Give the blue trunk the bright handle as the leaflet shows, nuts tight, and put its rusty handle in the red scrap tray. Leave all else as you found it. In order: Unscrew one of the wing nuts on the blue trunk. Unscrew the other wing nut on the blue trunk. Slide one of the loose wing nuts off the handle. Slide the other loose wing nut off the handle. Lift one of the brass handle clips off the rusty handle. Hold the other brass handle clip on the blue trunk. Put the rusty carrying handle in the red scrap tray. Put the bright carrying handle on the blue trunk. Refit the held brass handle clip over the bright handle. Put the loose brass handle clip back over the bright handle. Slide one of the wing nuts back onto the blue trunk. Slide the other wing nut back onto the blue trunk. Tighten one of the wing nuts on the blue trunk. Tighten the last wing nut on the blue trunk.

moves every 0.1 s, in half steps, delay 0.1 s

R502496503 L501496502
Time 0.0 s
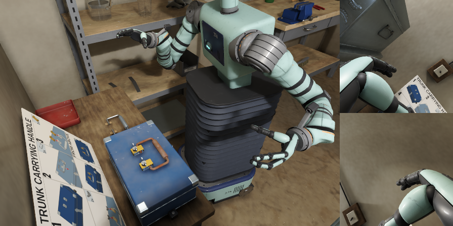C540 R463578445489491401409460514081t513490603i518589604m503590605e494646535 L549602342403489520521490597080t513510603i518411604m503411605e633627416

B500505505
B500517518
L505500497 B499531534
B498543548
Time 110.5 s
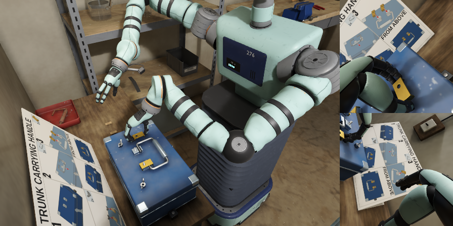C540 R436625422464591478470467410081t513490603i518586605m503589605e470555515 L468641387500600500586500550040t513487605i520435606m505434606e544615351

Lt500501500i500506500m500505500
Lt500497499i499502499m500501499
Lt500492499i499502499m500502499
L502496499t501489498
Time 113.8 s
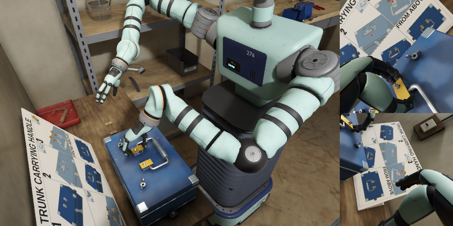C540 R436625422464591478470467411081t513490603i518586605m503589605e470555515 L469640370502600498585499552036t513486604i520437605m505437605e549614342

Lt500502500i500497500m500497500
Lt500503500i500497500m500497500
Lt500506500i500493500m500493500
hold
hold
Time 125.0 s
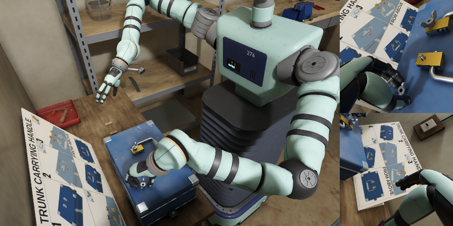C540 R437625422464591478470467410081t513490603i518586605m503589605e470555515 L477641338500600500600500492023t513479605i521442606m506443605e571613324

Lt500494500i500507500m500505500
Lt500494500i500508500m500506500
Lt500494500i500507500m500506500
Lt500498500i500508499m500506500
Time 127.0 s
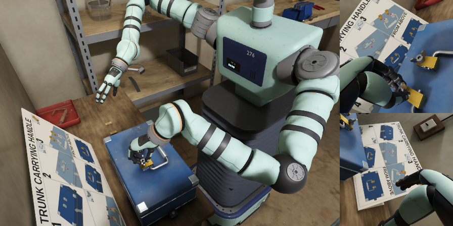C540 R436625422464591478470467410081t513490603i518586605m503589605e470555515 L476634355500600500600500506007t512471604i520453605m505450605e565610326

hold
hold
hold
L503498501
hold
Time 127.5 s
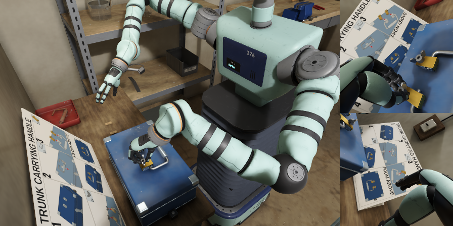C540 R436625422464591478470467410081t513490603i518586605m503589605e470555515 L477634355500600500600500506007t513471605i520452606m505450605e565610326

L502500503
L502502503
L503504501500498500500
L503504498
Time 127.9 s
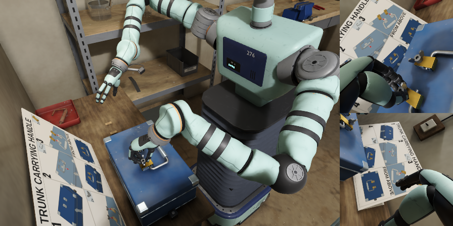C540 R436625422464591478470467410081t513490603i518586605m503589605e470555515 L477635355500600500600500506007t513471605i520452606m505450605e565611326

L502502499
L503502501
hold
Lt499494498i500502499
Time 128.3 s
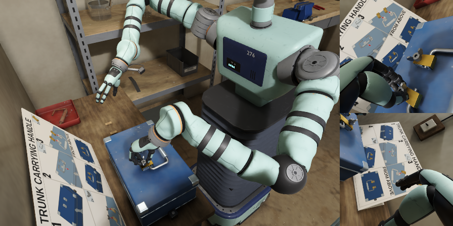C540 R436625422464591478470467410081t513490603i518586605m503589605e470555515 L477636355500600500600500507007t513472605i520453606m505450605e565612327

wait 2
Lt500497500i500501500m500501500
Lt501500500i499500500m500501500
Lt500501500i500499500m500499500
Lt500502500i500498500m500498500
Lt500502500i500497500m500497500
Lt500503500i500497500m500497500
Lt500506500i500491500m500494500
Lt500504500i500493500m500496500
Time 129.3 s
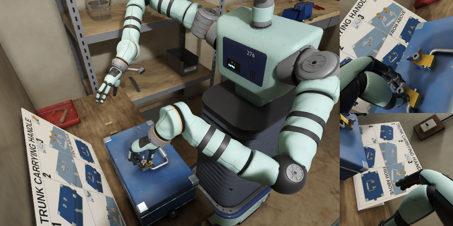C540 R436625422464591478470467410081t513490603i518586605m503589605e470555515 L477636355500600500600500507015t512475605i520449606m505446606e565612327

hold
hold
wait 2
L502490499
L502474499
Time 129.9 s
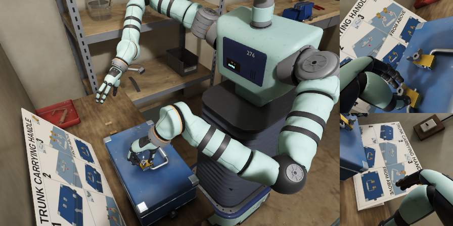C540 R436625422464591478470467410081t513490603i518586605m503589605e470555515 L477636355500600500600500507023t512478605i520443606m505443606e565612327

L506466499499500505500e496494498
L511470498498500513500e511506496
L515478498499500519500e526516494
L517484497498500524500
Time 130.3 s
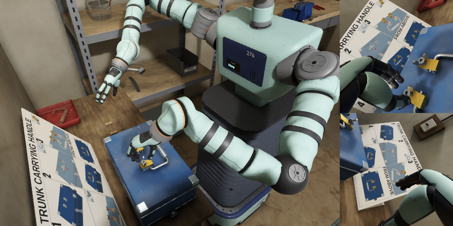C540 R436625422464591478470467410081t513490603i518586605m503589605e470555515 L477631355495600499600505507023t512478605i520443606m505443606e566611326

L520490498497502527500
L519490496498500529500
L514492496499500522500
L509496499499500510500
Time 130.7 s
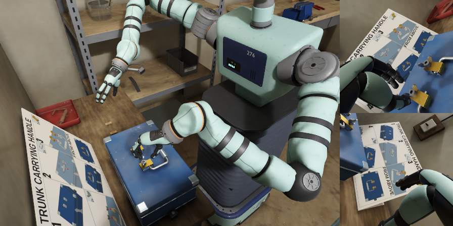C540 R437625422464591478470467410081t513490603i518586605m503589605e470555515 L480628354475597498597525507023t512478605i520443606m505443606e575617324

hold
hold
hold
Lt504499500i500496500m500499500
Lt524488497i502479500m500490502
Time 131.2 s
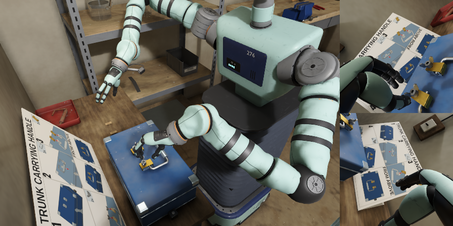C540 R436625422464591478470467410081t513490603i518586605m503589605e470555515 L481628354471596498595529507023t512478605i520443606m505443606e578618324

Lt540471487i502461493m500463501
Lt538457473i502447479m499448493
Lt517450464i501462480m498444479
Lt495458467i500480485
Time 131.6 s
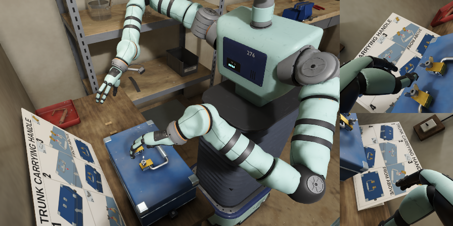C540 R437625422464591478470467410081t513490603i518586605m503589605e470555515 L481628354471596498596529507035t552454594i522403600m505408607e578618324

Lt489477482i500494494
Lt492493496i499501501m500497497
Lt498506506i494518515m500518512
Lt495518511i491546522m500559515
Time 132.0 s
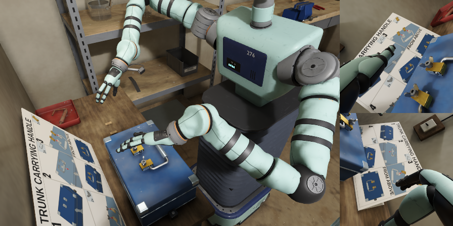C540 R437625422464591478470467410081t513490603i518586605m503589605e470555515 L481628354471596498596529507023t550415563i522384586m503374588e578618324

Lt486529510i494566516m501582487
Lt475536501i498553506m502566464
Lt475532495i500530498m502530464
Lt484519494i500510498m501507482
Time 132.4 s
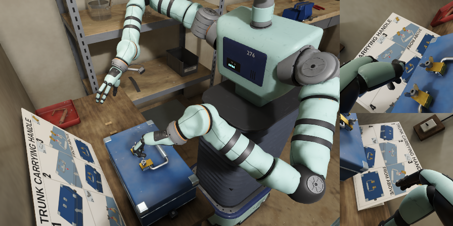C540 R437625422464591478470467410081t513490603i518586605m503589605e470555515 L481628354471596498596529507000t536441574i514445608m504457584e578618324

Lt493509498i500504499m500502494
Lt496504498i500503499m500500495
L503498501i501504499
L503504501i501503499m500500498
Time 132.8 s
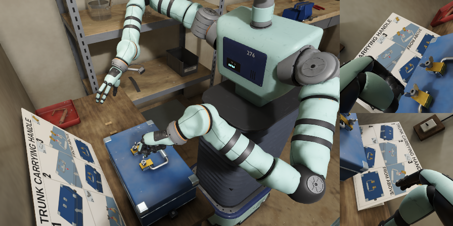C540 R437625422464591478470467410081t513490603i518586605m503589605e470555515 L481628354471596498596529507000t520460569i514456606m505464565e578618324

L503506501t499501499
L502506499
L502508499i500501500
L503508501
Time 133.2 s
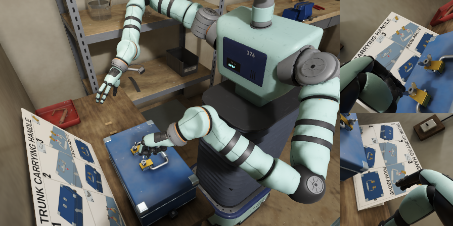C540 R437625422464591478470467410081t513490603i518586605m503589605e470555515 L481629354471596498596529507000t518462568i515459605m505463562e578619325

L503504501
hold
hold
hold
L503506501
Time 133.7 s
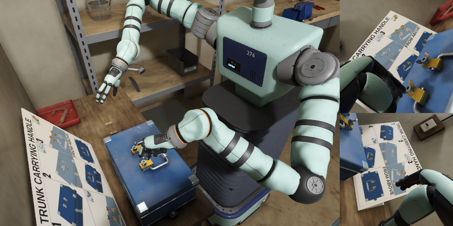C540 R437625422464591478470467410081t513490603i518586605m503589605e470555515 L481631354471596498596529507000t518463567i515460605m505464562e579620325

L503512501
L502514499
L501514497
L498508492
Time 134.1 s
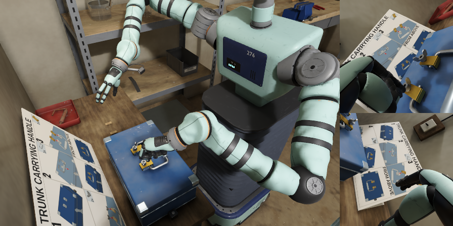C540 R437625422464591478470467410081t513490603i518586605m503589605e470555515 L481633354471596498596529507000t518463567i515460605m505464562e579621326

L495500487501500502500
L489496485
L484496489i499499500
L484498493
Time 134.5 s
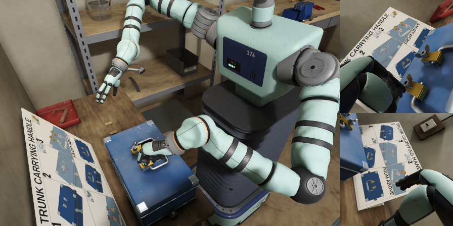C540 R437625422464591478470467410081t513490603i518586605m503589605e470555515 L479635352471596498595529507000t518463567i515461604m505464562e579621326

L485498497i499497501
L485498502
L486496508
L491496517i499496501
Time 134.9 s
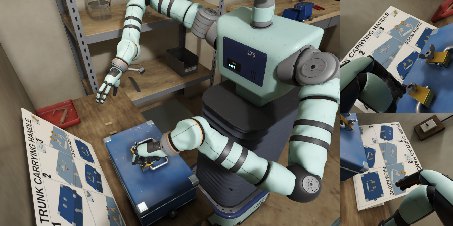C540 R437625422464591478470467410081t513490603i518586605m503589605e470555515 L475635350471596498595529507000t517463567i515464603m505464562e577621326

L496496521
L501496522i499495502
L505496525
L512498525i499494502
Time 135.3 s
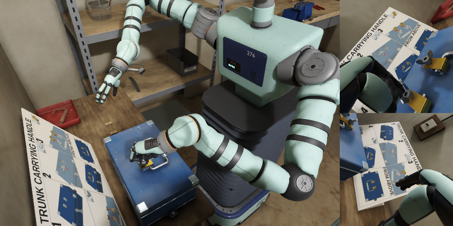C540 R437625422464591478470467410081t513490603i518586605m503589605e470555515 L474635353471596498595529507000t517463567i515461604m505464562e574622328

L517498520i499497501
L518496515
L519496509i500502499
L520498502i501504499
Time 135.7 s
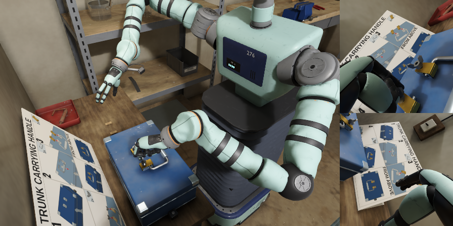C540 R436625422464591478470467410081t513490603i518586605m503589605e470555515 L476635357471596498595530507000t518463567i513454606m505464562e575623329

L519498496i501506498
L517496490i501507498
L514496485i501507498
L508496482
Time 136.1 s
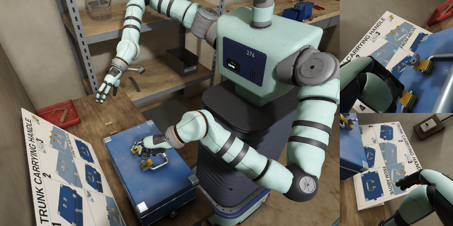C540 R436625422464591478470467411081t513490603i518586605m503589605e470555515 L480635357471596498595530507000t518463567i514455606m505464562e578624328

L504498479
L500498477i500503499
L495498475i500503499
L490498478
